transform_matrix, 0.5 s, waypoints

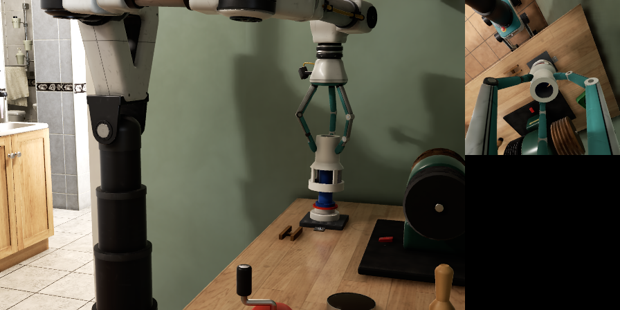R 477 131 182, 0 0 -100, 86 50 0, 49, tips 0 -29 198, 28 16 199, -27 16 199. Camera 770 -1193 384, -37 92 -16, 93 37 0
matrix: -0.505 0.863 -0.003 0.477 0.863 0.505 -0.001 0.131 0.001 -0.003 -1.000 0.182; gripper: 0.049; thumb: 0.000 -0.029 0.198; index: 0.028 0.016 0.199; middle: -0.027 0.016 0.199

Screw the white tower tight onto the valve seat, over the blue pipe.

matrix: -0.505 0.863 0.000 0.477 0.863 0.505 0.001 0.131 0.001 0.001 -1.000 0.152; gripper: 0.035; thumb: 0.000 -0.010 0.193; index: 0.000 0.001 0.190; middle: -0.002 0.003 0.191
